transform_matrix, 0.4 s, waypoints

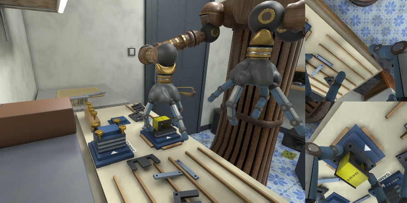R 622 123 81, 1 0 -100, 100 5 1, 89, tips 0 -55 179, 143 0 160, 0 54 179, -143 0 160. L 463 366 185, 0 0 -100, -100 -6 0, 88, tips 0 54 179, 146 0 157, 0 -54 179, -146 0 158. Camera 951 688 391, -42 -85 -31, -90 44 2
right matrix: -0.049 0.999 0.007 0.622 0.999 0.049 0.000 0.123 0.000 0.007 -1.000 0.081; gripper: 0.089; thumb: 0.000 -0.055 0.179; index: 0.143 0.000 0.160; middle: 0.000 0.054 0.179; ring: -0.143 0.000 0.160
left matrix: 0.056 -0.998 -0.001 0.463 -0.998 -0.056 -0.003 0.366 0.003 0.001 -1.000 0.185; gripper: 0.088; thumb: 0.000 0.054 0.179; index: 0.146 0.000 0.157; middle: 0.000 -0.054 0.179; ring: -0.146 0.000 0.158

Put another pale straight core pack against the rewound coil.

right matrix: -0.044 0.999 0.000 0.622 0.999 0.044 0.002 0.124 0.002 0.000 -1.000 0.081; gripper: 0.088; thumb: 0.000 -0.054 0.179; index: 0.146 0.000 0.157; middle: 0.000 0.054 0.178; ring: -0.146 0.000 0.158
left matrix: 0.048 -0.999 0.000 0.463 -0.999 -0.048 0.000 0.365 0.001 0.000 -1.000 0.185; thumb: 0.000 0.053 0.179; middle: 0.000 -0.053 0.179; ring: -0.145 0.000 0.158
